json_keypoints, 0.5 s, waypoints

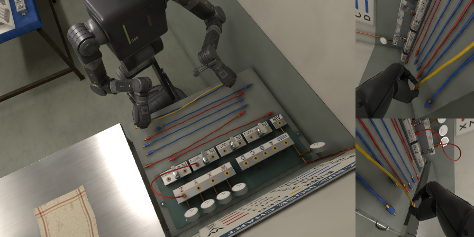R 296 -240 62, -11 -52 -85, 98 -22 1, 2, tips 16 36 124, 16 60 126, 6 45 63, -10 43 56, -22 42 51. L 406 272 63, 10 52 -85, -98 18 0, 2, tips 9 -34 123, 16 -58 125, 7 -45 63, -10 -43 56, -22 -42 51. Base. Camera 748 -270 1076, -33 18 -93, 62 79 -7
{"right": {"points": [309.7, -177.7, 163.9, 285.6, -237.5, 62.1, 306.6, -242.3, 62.3], "thumb": [16.3, 35.7, 123.8], "index": [16.0, 59.6, 125.6], "middle": [6.3, 45.0, 62.7], "ring": [-10.1, 42.8, 56.0], "little": [-21.9, 42.0, 50.8]}, "left": {"points": [394.0, 209.4, 164.9, 394.9, 273.5, 62.9, 416.3, 269.7, 63.0], "thumb": [9.3, -34.4, 123.4], "index": [16.0, -57.5, 124.7], "middle": [6.7, -44.9, 62.9], "ring": [-9.7, -42.7, 56.0], "little": [-21.9, -42.0, 50.8]}, "base": [0.0, 0.0, 0.000]}

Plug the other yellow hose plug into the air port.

{"right": {"points": [309.7, -177.7, 163.9, 286.4, -237.6, 62.1, 305.9, -242.1, 62.3], "thumb": [17.1, 46.3, 120.1], "index": [16.8, 49.1, 121.3], "middle": [6.3, 45.1, 62.7], "ring": [-10.5, 42.2, 55.6], "little": [-21.2, 41.0, 51.2]}, "left": {"points": [391.7, 194.8, 108.0, 396.6, 277.7, 20.9, 416.4, 274.2, 21.0], "thumb": [11.3, -44.1, 120.5], "index": [17.7, -46.8, 120.9], "middle": [6.6, -45.0, 62.8], "ring": [-9.8, -42.9, 55.8], "little": [-21.6, -42.0, 50.7]}, "base": [-0.1, 0.0, 0.001]}
